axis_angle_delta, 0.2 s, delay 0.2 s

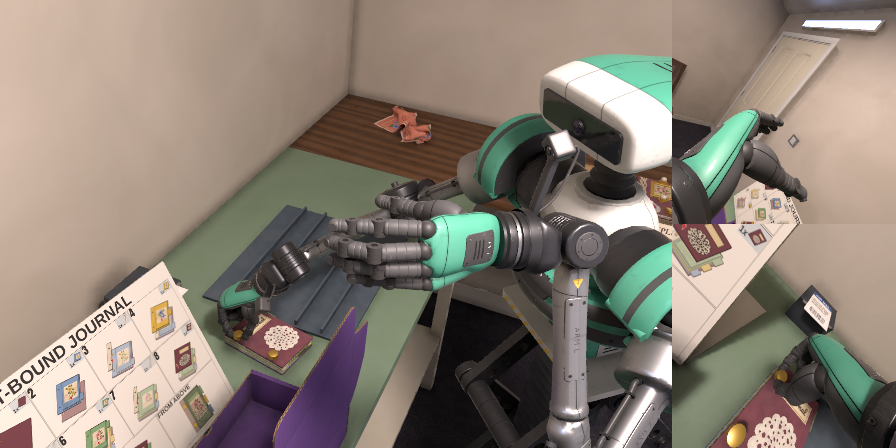R 570 -271 41, 0 0 -100, 85 -52 0, 5, tips 14 32 124, 16 61 125, 6 44 64, -10 41 57, -21 41 52. L 499 179 610, 73 -67 -11, -68 -70 -22, 96, tips 15 12 123, 21 -106 124, 4 -106 125, -13 -107 122, -28 -104 102. Base. Camera 708 705 979, -27 -79 -56, -96 28 6

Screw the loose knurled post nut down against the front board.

right position: 0.1 -0.1 -0.2; rotation: -0.05 0.02 -1.00 11.2; gripper: 0.0; thumb: 0.3 1.0 -0.4; index: 0.2 -1.2 -0.4; middle: 0.0 0.0 -0.1; ring: -0.1 0.2 -0.1; little: 0.0 0.0 0.0
left position: 0.0 0.0 0.0
base: 0.0 0.0 0.0
